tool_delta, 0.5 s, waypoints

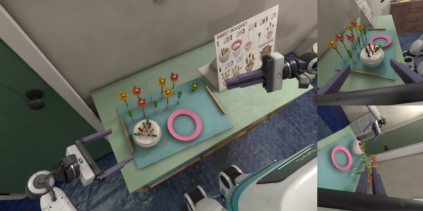R 254 508 360, -94 33 -8, -33 -85 42, 12. L -167 625 163, 62 56 55, 66 0 -75, 128. Camera 765, -2 88 47, 100 2 0

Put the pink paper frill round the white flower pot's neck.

R455329599529515438500 L500500500500500500500
